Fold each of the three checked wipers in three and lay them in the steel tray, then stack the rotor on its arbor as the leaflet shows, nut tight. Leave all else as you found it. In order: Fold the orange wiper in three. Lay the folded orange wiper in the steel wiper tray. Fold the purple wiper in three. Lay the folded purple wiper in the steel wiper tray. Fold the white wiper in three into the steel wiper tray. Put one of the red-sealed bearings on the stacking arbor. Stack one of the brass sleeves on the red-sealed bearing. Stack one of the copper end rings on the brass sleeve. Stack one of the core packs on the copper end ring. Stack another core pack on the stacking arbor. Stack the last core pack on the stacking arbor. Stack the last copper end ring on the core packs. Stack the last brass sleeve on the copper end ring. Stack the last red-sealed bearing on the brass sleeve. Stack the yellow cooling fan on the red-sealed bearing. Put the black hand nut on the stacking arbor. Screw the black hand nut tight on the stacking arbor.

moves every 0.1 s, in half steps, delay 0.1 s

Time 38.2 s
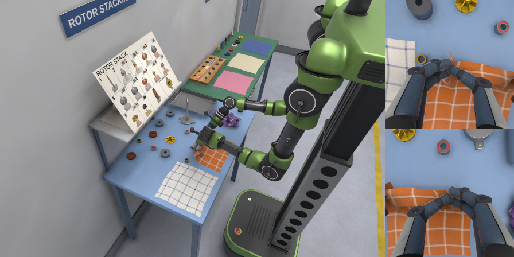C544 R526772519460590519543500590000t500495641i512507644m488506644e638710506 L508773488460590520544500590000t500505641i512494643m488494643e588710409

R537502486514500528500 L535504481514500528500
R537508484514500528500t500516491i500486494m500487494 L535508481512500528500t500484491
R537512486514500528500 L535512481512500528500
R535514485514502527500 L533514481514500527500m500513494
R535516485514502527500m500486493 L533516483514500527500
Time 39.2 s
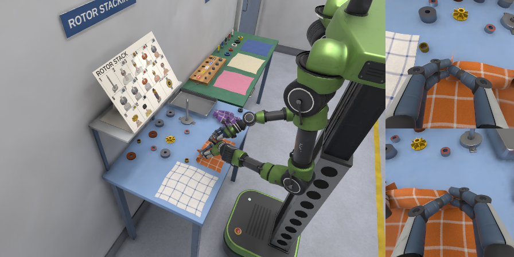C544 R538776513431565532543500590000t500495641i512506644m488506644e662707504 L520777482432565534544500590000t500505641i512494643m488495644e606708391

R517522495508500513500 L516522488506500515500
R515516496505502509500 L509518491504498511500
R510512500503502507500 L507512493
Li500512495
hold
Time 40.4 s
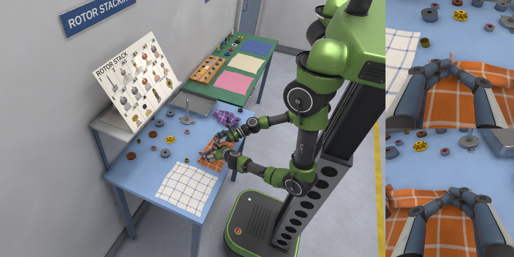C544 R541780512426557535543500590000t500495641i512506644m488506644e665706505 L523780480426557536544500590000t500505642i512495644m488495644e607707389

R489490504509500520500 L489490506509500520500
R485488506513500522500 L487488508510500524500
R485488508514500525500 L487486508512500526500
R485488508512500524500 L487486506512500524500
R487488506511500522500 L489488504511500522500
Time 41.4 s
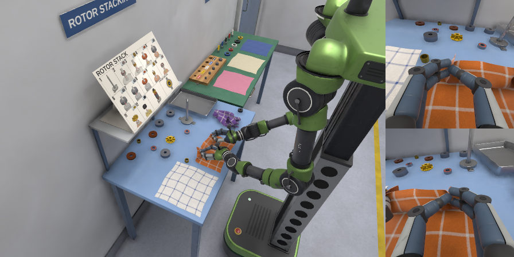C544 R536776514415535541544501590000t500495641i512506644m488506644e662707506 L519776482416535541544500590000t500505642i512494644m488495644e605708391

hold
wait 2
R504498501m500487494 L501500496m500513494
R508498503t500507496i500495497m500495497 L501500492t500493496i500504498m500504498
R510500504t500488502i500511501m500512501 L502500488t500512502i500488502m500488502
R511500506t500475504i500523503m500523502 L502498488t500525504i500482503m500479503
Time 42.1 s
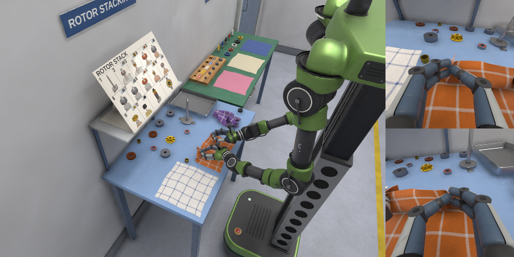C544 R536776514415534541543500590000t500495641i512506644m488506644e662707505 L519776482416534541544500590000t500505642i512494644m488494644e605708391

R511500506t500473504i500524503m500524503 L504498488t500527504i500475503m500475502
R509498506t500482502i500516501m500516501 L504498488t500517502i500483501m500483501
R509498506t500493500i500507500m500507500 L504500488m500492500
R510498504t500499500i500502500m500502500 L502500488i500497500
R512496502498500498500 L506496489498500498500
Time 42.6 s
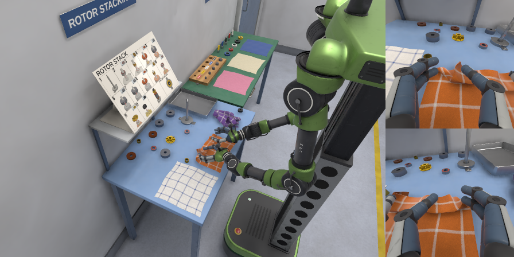C544 R538776515415534541543500590045t500468645i512530646m488530646e663707505 L519776480416534541544500590044t500531646i512470646m488470647e607707390

R516492499497500493500t500499500i500501500m500501500 L512492488497500493500t500501500i500499500m500499500
R527484496494500487500 L521484483496500489500
R536478491493500483500i500501500m500501500 L530478478493500483500t500501500i500499500m500499500
R540472490489500478500 L534472475489500478500t500501500i500499500m500499500
R538470488486500473500 L534468475486500473500
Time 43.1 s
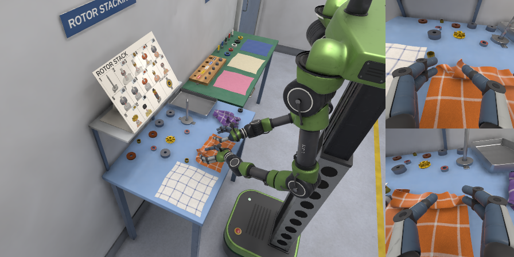C544 R542774515417540539543500590047t500467645i512531647m488531646e668705504 L522774477418540540544500590046t500532645i512469646m488469647e610706386

R536470487485500469500 L530470474484498471500
R532472489485500467500 L528474476485498469500
R530476489485502467500 L526476478485498467500
R528478490485502467500 L523478479485498467500
R524480490485502467500 L523478481483498467500
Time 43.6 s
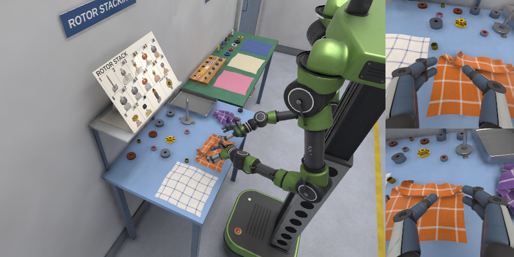C544 R549768512427559534542501591047t500467645i512532647m488531646e677702503 L529769473428559536544500590048t500533645i512468646m488468647e617703380

R522480491485502467500 L521480483483498469500
R520482489485502467500 L519480485483498469500
R518482491485500467500 L516484486483500469500
R512484490485500467500 L514484490485500467500
R507486491485500469500 L511488492485500467500
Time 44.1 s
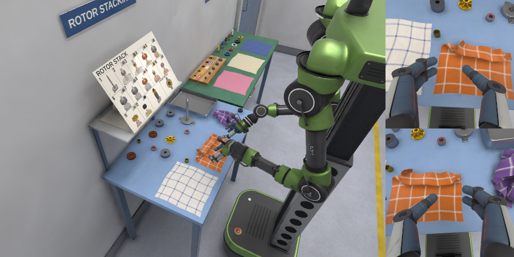C544 R554765509442577527543501590047t500467645i512532647m488531646e677702503 L533765469442577528544500590048t500533645i512468646m488468647e618702381

R506490491486500472500 L507490493485500469500
R503494492488500474500 L505492495486500473500
R499496494491500478500 L502494498489500480500
R499496496494500485500 L502498498492500487500
L500498500
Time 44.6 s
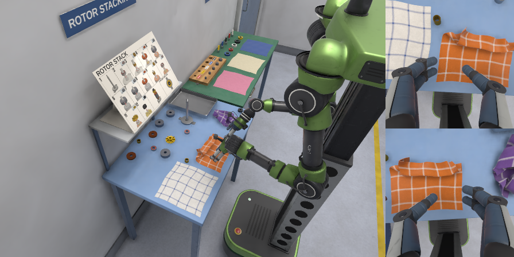C544 R555763507458589519543500590047t500467645i512532647m488531646e671704502 L535764468459589520544500590048t500533645i512468646m488468647e616704386

hold
hold
hold
hold
R502500500 L502500502
R502500502 L501500504 B500502500
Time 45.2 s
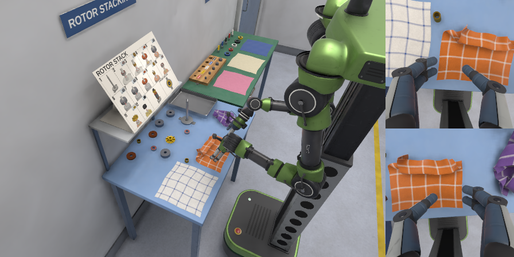C544 R555763507462591518543500590047t500467645i512532647m488531646e669705502 L535764468462591518544500590048t500533645i512468646m488468647e614705387

R503500505 L503500507 B500503500
R503500507 L503498507 B500504500
R505500509 L505498509 B499505500
R506500513 L506498513 B499506500
R508500515 L508500515 B499507500
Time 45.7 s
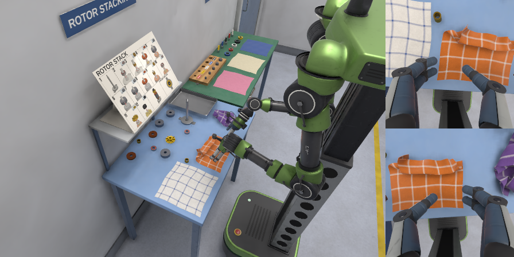C544 R555763506462591518543500590047t500467645i512532647m488531646e669705500 L535764468462591518544500590048t500533645i512468646m488468647e613705385

R509500520 L507500517 B500508500
R509500522 L509500520 B499509500
R508500524 L508500524 B499510500
R510498524 L510500524 B499511499
R512498526 L512500526 B499512499
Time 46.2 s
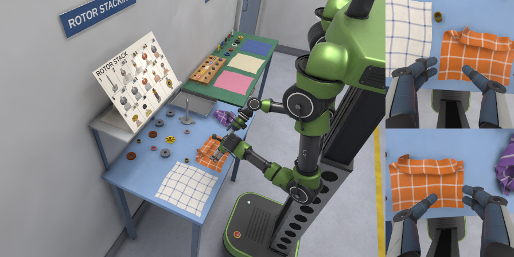C544 R555763506462591518543500590047t500467645i512532647m488531646e668704493 L535764467462591518544500590048t500533645i512468646m488468647e609706380

R511498530 L514500528 B499512500
R513500532 L513498532 B499513500
R513500534 L513498534 B499514500
R515500535 L514498537 B499514500
R515500535 L515500535 B499515500
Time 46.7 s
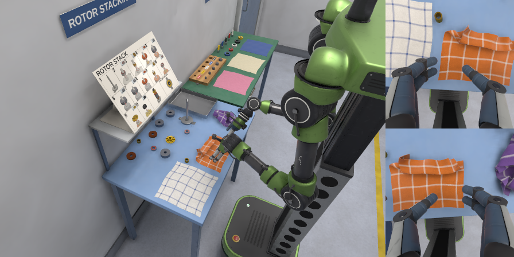C544 R555763506462591518543500590047t500467645i512532647m488531646e664704482 L535764467462591518544500590048t500533645i512468646m488468647e602706374

R514498537 L516500537 B498516499
R516498539 L516500539 B498516499
R516498539 L518498539 B499516500
R516500541 L518498541 B499516500
R516500541 L516498541500498498500 B498516500
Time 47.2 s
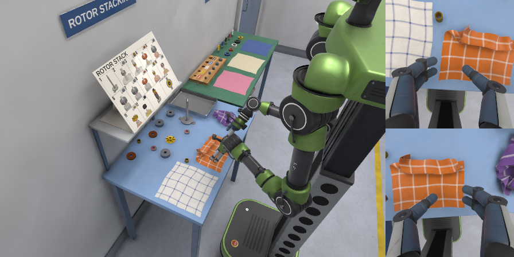C544 R555763505461590518543500590047t500467645i512532647m488531646e659704470 L535764467462591518544501590048t500533645i512468646m488468647e595708368

R518500543 L516500541 B498517499
R518500541 L518498541 B499517499
R518500541 L518498541 B499517500
R516498541 L518500541 B498517500
R516498541 L518500541 B498516500
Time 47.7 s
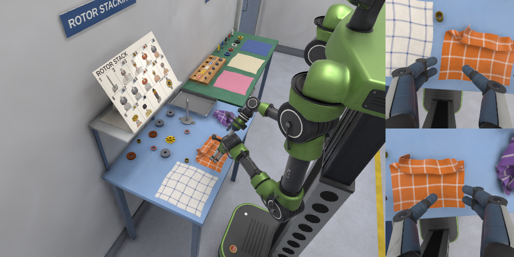C544 R555763505462591518543500590047t500467645i512532647m488531646e651705458 L535764466462591518543500590048t500533645i512468646m488468647e587709364

R516498541 L518500539 B499516500
R518500541 L518498539 B499516500
R516500539 L516498539 B499516499
R516500537 L516498537 B499515499
R514498537 L514498537 B499514500
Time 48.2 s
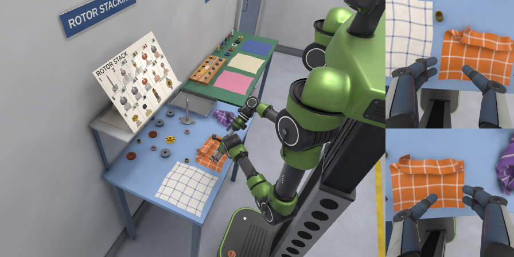C544 R555763506462590518544500590047t500467645i512532647m488531646e643706449 L535764467462591518544500590048t500533645i512468646m488468647e580710361

R515498535 L515500535 B498514500
R515498535 L515500535 B498514500
R515500533 L515498531 B499513500
R514500528 L514498528 B499511500
R512500528 L512498528 B499511499
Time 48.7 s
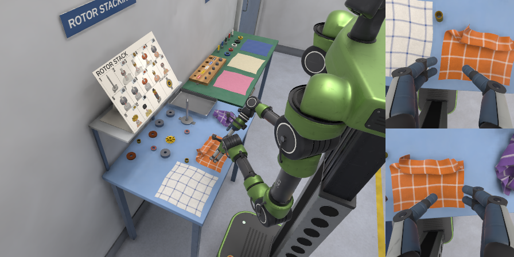C544 R555763506462590518544500590047t500467645i512532647m488531646e636707443 L535764467462591518544500590048t500533645i512468646m488468647e575710359

R510498526 L512500526 B499510499
R510498524 L510498524 B499509500
R509498520 L509498522 B499508500
R509500518 L509498518 B500507500
R508500515 L508500515 B500506500
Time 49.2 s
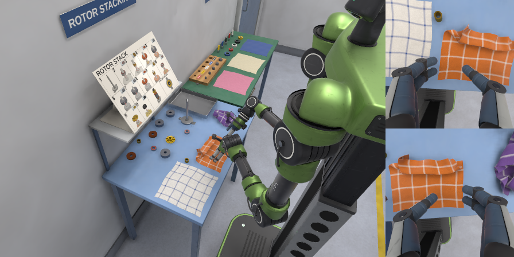C544 R555763506462591518544500590047t500467645i512532647m488531646e631708440 L535764467463591518544500590048t500533645i512468646m488468647e572710358

R506500513 L506500513 B500505500
R506498511 L504500511 B499504500
R505498507 L505498507 B499503500
R505498505 L505498505 B500502500
hold
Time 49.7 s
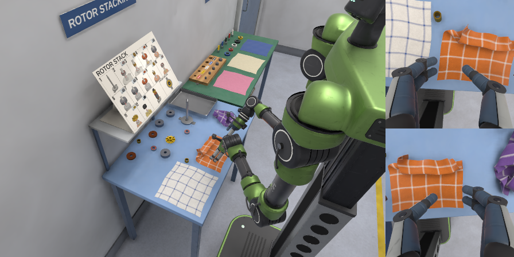C544 R555763507462591519544500590047t500467645i512532647m488531646e629708438 L535764468463591518544500590048t500533645i512468646m488468647e570710358

hold
hold
hold
hold
R500498498500502500500 L500498498500502500500
R500500498498506500500 L500500498498506500500
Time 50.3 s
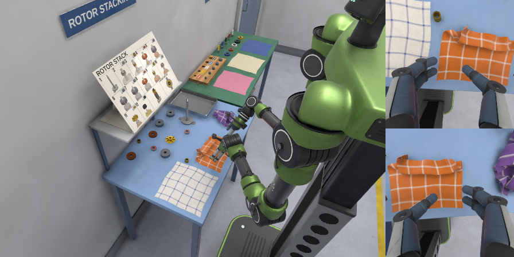C544 R555763507462591518544500590047t500467645i512532647m488531646e628708438 L535764468463591518544500590048t500533645i512468646m488468647e570710358

R500500498496512499500 L498500498496510499500
R498502500494516499500 L498502498494516499500
R498502500492524497500 L496502497492524499500
R496504501492530497500 L496504497492532499500
R496504501490536496500 L494504497490538498500
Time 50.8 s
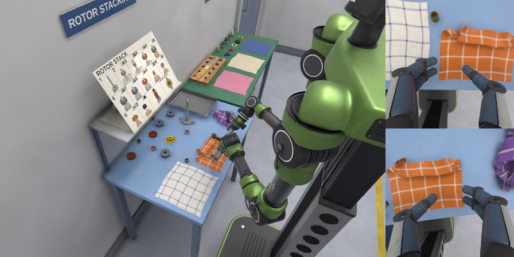C544 R555764507464591519551502586047t500467645i512532647m488531646e629708438 L535764468465592519551502586048t500533645i512468646m488468647e569710359

R496504501488542496500 L494504497488540498500
R495504503486544496500 L494504497486542498500
R493506503486544496500t500501500i500499500m500499500 L492504497486544500500m500501500
R493506503486544496500m500499500 L492506499486544500500
R495506503488544496500m500500501 L492506497486544498500
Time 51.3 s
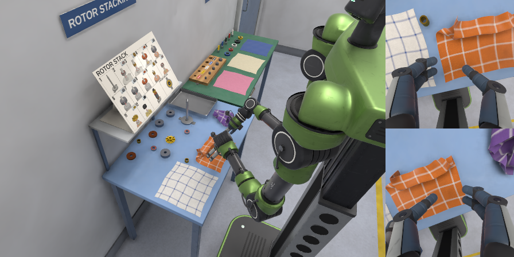C544 R554765508473594520573507568047t500467645i512531647m488531646e630708438 L533765468471594520573508568048t500533645i512468646m488468647e567709364

R495504503488544496500m500501500 L494504499486544498500
R495504503488544496500m500499500 L494504497484544498500t500499500i500501500m500501500
R495504503486546496500m500499500 L492504497484544498500m500501500
R493506503486546496500 L492506497486544498500m500500499
R493506503486546496500 L492506499486544498500m500499500
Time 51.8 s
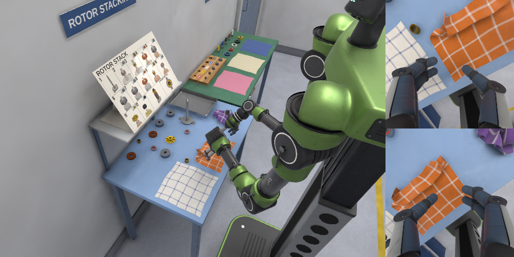C544 R553767509482597518591509541046t500468645i512531647m488531647e631708438 L532767467478596518590513542046t500532645i512469646m488469647e564708371

R493506503488544496500 L492506499486544498500m500499500
R495506503488544496500 L494504497486544498500
R495506503488544496500 L494504497484542499500t500499500m500501500
R495506503486544496500 L494506497484542499500
R495506503486544496500 L494506497484544498500
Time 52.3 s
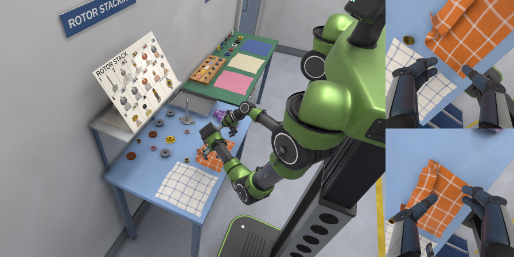C544 R552768510491599513599508510045t500468645i512531647m488530647e631708440 L530768467484598515598514511046t500532646i512469646m488469646e559706379

R493506503486544496500 L492504499486544498500
R493504503489544494500m500499500 L492504499486544498500i500501500
R495504503489542494500t500501500 L494504497486542498500
R495504503488540496500 L494504497488538500500
R497504504490534496500 L496504497488532498500
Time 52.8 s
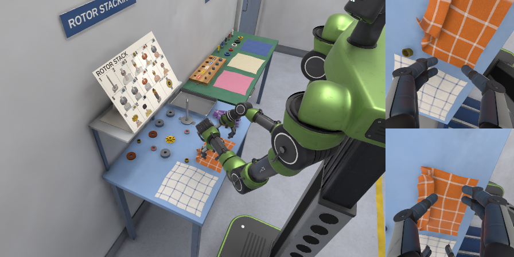C544 R551770511497600506598504479045t500468645i512531647m488530647e630709443 L529770467489599509597513479045t500531646i512470646m488470646e555702388

R498502502492528497500 L496504497490526498500
R498502500494520497500 L498500498494520499500
R498500500496514499500 L498500498496514499500
hold
L500500498
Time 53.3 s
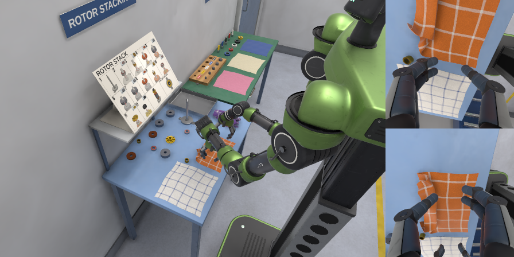C544 R550771512500600500592500461044t500469645i512531647m488530647e629709445 L528771467491599505592510462045t500531646i512470646m488470646e553700393

hold
hold
hold
R500508500 L500506500
R500516500500502498500 L499516504498502498500
R500528502 L499528508497502495500
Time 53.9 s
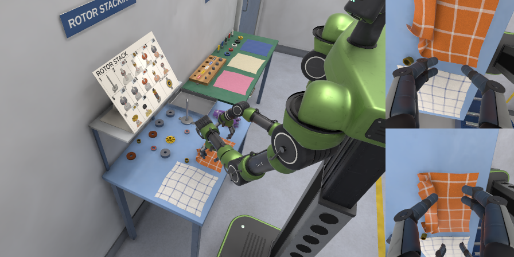C544 R550771512500600500591500460044t500469645i512531647m488530647e628709445 L528771467491600505591510460045t500531646i512470646m488470646e553699394

R499536504500502498500 L498536510497504493500
R499542506498504498500 L498540512497504493500
R499542506498504498500 L500542512497504493500
R499538506 L500538510497504493500
R499530504500502498500 L501530508
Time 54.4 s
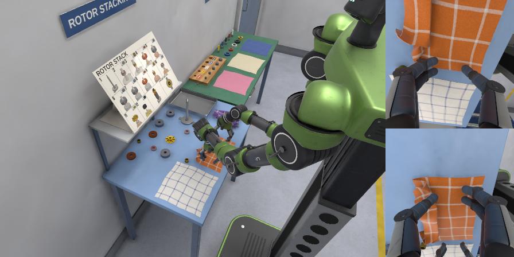C544 R549779513502600499591498458044t500469645i512531647m488530647e626709447 L528779470496600502590505458045t500531646i512470646m488470646e549695401

R500518502 L499518504499502496500
L500508500
hold
hold
hold
hold
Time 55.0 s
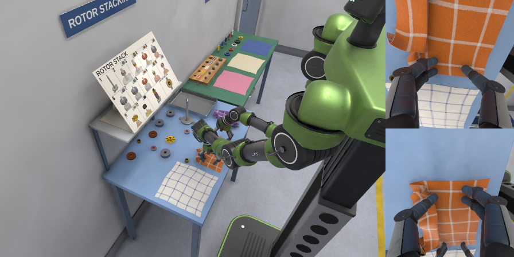C544 R549782514502600499590497457044t500469645i512531647m488530647e625710448 L528782471498600501590502457045t500531646i512470646m488470646e546690406

hold
hold
L501498496
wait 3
R500500498
R500502498 L500502498
R500506498 L500504498
R502508498 L500506498
R502508498 L500508498
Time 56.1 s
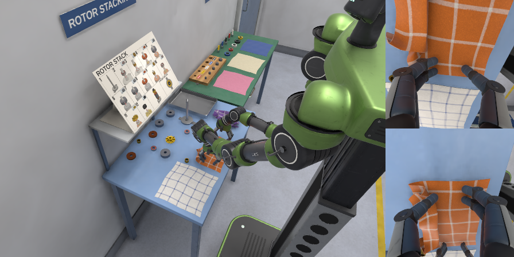C544 R549783514502600499590497457044t500469645i512531647m488530647e625710448 L528783471498600501590502457045t500531646i512470646m488470646e546690406

R502508498 L501510496
R501508496 L501508496
R503510496 L501510496
R503508496t500499501
L500508498
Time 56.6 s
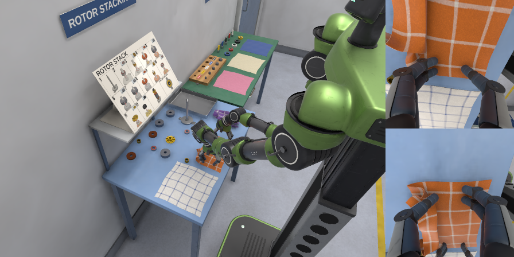C544 R549784514502600499590498457043t500470645i512531647m488530647e625710448 L528784470498600501590502457044t500531645i512470646m488470646e546689408

Ri500499500 L500506498
Lt500501501
R503506496t500498501
Rm500501500
hold
Rt500497501
Rt500499501m500499500 L501504496
Rt500504499i500497499m500496499 Lt500494499i500504499m500504499
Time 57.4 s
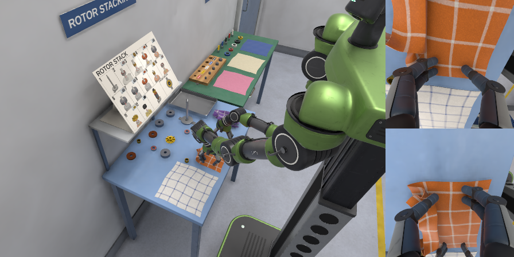C544 R549784514501600500590499457043t500470645i512530647m488530647e625710448 L527784471499600501590501457044t500531645i512470646m488470646e545688409

Rt500508498i500493499m500493498 L501506496t500488497i500509498m500509498
Rt500511497i500492498m500491498 Lt500485496i500512498m500512498
Rt500508499i500494499
R503504496t500503500i500497500m500497500 L502504498t500496500i500504500m500505500
R503504496t500500501 Lt500500502
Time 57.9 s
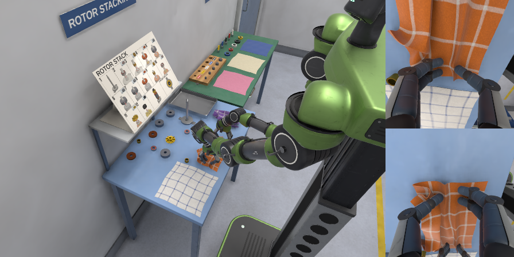C544 R549784514502600499590498457025t500480643i512523645m488522645e625710448 L527785471498600501590502457019t500517642i512481645m488481644e545689408

R503506496t500498502m500500501 L503504496t500503502i500500501m500500501
Ri500500501m500501501 L503506496t500503502
Rt500497502 Li500499501m500499501
Lt500504502
Rt500496501i500501500m500501500 Lt500505502i500498501m500497501
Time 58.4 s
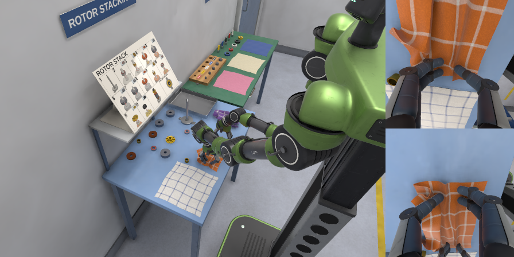C544 R549784514502600500590498457025t500480644i512522646m488522646e625710448 L527784471498600501590503457019t500517643i512481645m488481645e545688409

Rt500494502i500503501m500503501 Lt500508502i500495501m500495501
Rt500493502m500504501 Lt500509502i500494501m500493501
Rt500493502i500504501m500504501 Lt500510502i500493501
Rt500492502m500504501 L503506494t500510502i500494501m500494501
Rt500492502i500504501 Lt500510503i500495501m500495502
R503506496t500491502m500504501 Lt500509503i500496501
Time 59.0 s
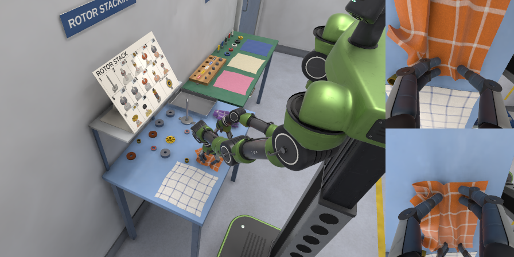C544 R549784514502600500590498457030t500477644i512525646m488525646e625710448 L527784471498600501590502457032t500524644i512475646m488475646e545688409

Rt500496501i500501500m500501500 Lt500504502i500501500m500500501
Rt500498501m500499500 Lt500497500i500505499m500504499
Rt500504499i500496499m500496499 L503508494t500491498i500510498m500508498
Rt500508498i500493498m500493498 Lt500487496i500511497m500511497
Rt500512496i500490497m500490497 L501506496t500487496i500510497m500511497
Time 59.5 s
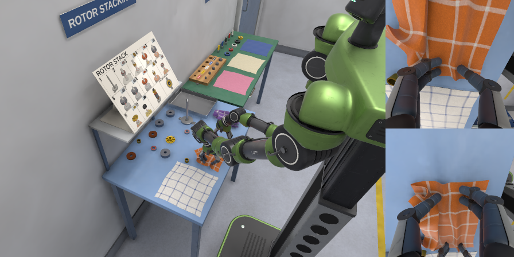C544 R549784514502600500590498457031t500476644i512525646m488524646e625710448 L528784471498600501590502457025t500520644i512479646m488478645e545688409

Rt500516494i500487496m500486496 Li500508499
R504504499t500511497i500490498 Lt500498500i500503500m500503500
R502504498t500504500i500495500m500495500 L503504496t500502502i500500501m500499502
Rt500498503i500500502m500500502 Lt500504503i500498502
R502504498t500496503i500501502m500503502 Lt500504503i500497502m500498502
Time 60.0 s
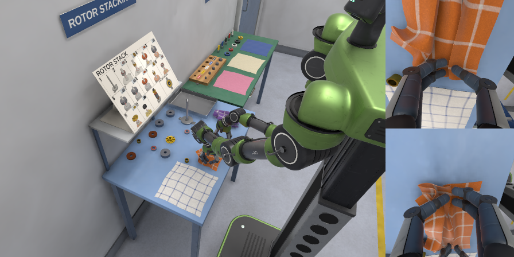C544 R549785514502600499590497457003t500491640i512512643m488511643e625710448 L527785471498600501590503457008t500512642i512487644m488486644e545689408

R502506498t500496503i500502502m500503502 L503508496
Rt500495503 L501508496t500504502
Ri500503502m500503502
Rt500493503i500504502m500504502 L501506496t500505503i500497502m500497502
Rt500491503i500506502m500506502 Lt500507503i500495502m500495502
Rt500489503i500507502m500508502 Lt500508503i500494502m500494502
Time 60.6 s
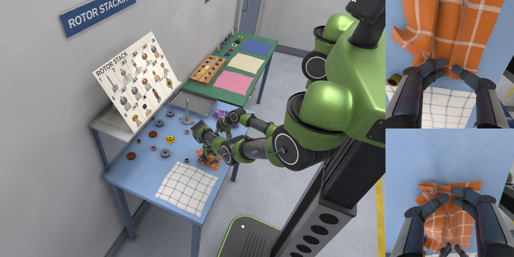C544 R549785514502600499590498457005t500490642i512513645m488512645e625710448 L527784471498600501590502457010t500513643i512486645m488486645e545688409

R503506496t500489504i500507502m500508502 L503508494t500509502
Rt500488504i500507502m500508502 Lt500509502i500494501m500495501
Rt500490503i500507502m500508502 Lt500510502m500495501
Rt500489503i500506502m500507502 L503508494t500510503i500495501m500495502
Rt500494502i500503501m500503501 L503506494t500506502i500497501m500497501
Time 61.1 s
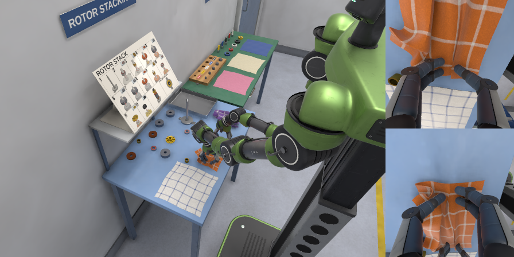C544 R549784514502600499590498457018t500483644i512518646m488518646e625710448 L527784471498600501590503457019t500517644i512482646m488482646e545688409

R503508496t500501500i500498500m500497500 Lt500499500i500503499m500502500
R503506496t500507498i500494498m500493498 Lt500492498i500508498m500507498
Rt500511496i500491497m500490497 Lt500487495i500512496m500511496
R502506498t500511496i500491497m500491497 Lt500486494i500512496m500511496
Rt500511496i500491497m500491497 L503504496t500488495i500511496m500510497
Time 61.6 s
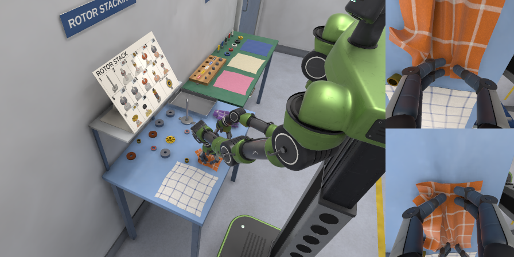C544 R549785514502600499590498457010t500487643i512514645m488514645e625710448 L527785471498600501590502457009t500512642i512486645m488486644e545688408

R502504498t500507498i500494499 L503504496t500493498i500506499m500507499
Rt500504500i500496500m500497500 Lt500496500i500503500m500504500
R503504496t500500501i500500501m500499501 L503506494t500498500i500502500m500503500
R502506498t500498502i500502502m500500501 Lt500500501i500500501m500501501
Rt500497502m500501501 Lt500502502i500499501m500500501
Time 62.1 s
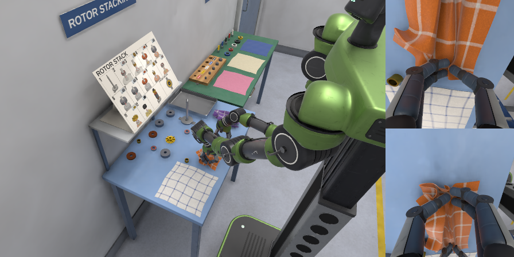C544 R549785514502600499590498457000t500493642i512509644m488509644e625710448 L527785471498600501590503457000t500508641i512491644m488489644e545688409

Rt500496502i500503501m500502501 Lt500503502i500498501m500499501
Ri500503501 Li500499501
Rt500496502i500504502m500503502 Lm500500501
Rt500494503i500505502m500505502 Lt500500501m500501501
Rt500499501i500501501m500501501 Lt500495499i500504499m500505500
R503506496t500504498i500497499m500496499 Lt500491496i500507497m500508498
Rt500507497i500494498m500493498 L503506494
Rt500509496i500492497m500492497 Lt500490495i500508497m500509497
Rt500515492i500488495m500487495 L503506494t500486493i500511495m500512496
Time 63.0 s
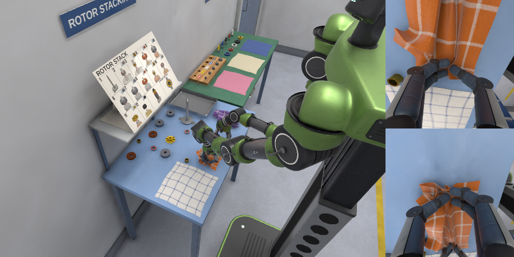C544 R549785514502600499590498457000t500492642i512508644m488509644e625710448 L527785471498600501590503457000t500508642i512492644m488490644e545688409

Rt500516491i500488495m500486494 Lt500483491i500513494m500514494
R503506496t500517491i500489495m500485494 Lt500482490i500514493m500515494
hold
R502506498
Ri500489496m500486494
Rt500514493
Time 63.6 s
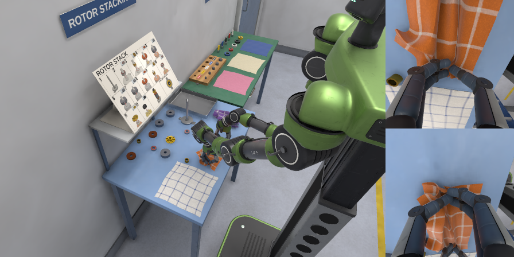C544 R549785514502600499590498457000t500497640i512504643m488505644e625710448 L527785471498600501590502457000t500507642i512493644m488492643e545688409

Rm500487494 L501508496
Rt500515492i500489495
Ri500488495m500486494 L501506496
Rm500486493
hold
Rt500516491
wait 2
R500500498500502502500 L501502494500500502500
R500494498501502504500 L503494494
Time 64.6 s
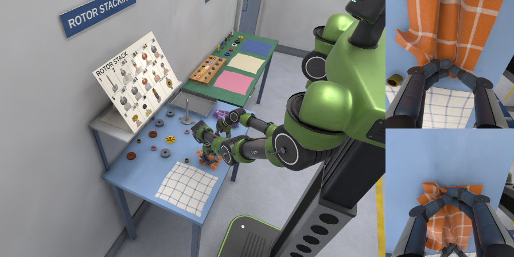C544 R549785514502600499590498457000t500497641i512504643m488505644e625710448 L527785471498600501590502457000t500507642i512493644m488492643e545688409

R500482500505502509500 L503482494501500506500
R500468500506500513500i500487494m500486493 L505470497503500509500
R498456500508500515500 L505458495504498511500
R496450497507498517500 L505452495506498511500t500483491i500513494m500514494
R496450497509496520500 L505450493508496515500
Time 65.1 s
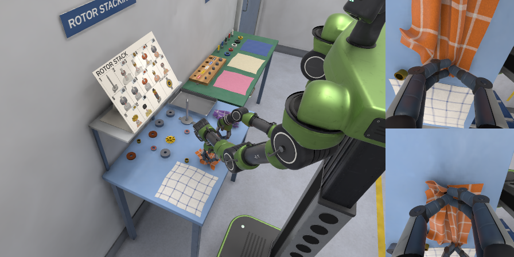C544 R549780514495600502590505456000t500498641i512504644m488503644e627709445 L528780471493600503590507457000t500506642i512494643m488493644e549693403

R494450501509492520500 L505452495507492517500
R492452501509492520500 L507452495509490520500
R490452502509490522500 L507452495509490520500t500483490
R490452500509490522500 L507452493509490520500
R492454501509490520500 L505454493509490520500
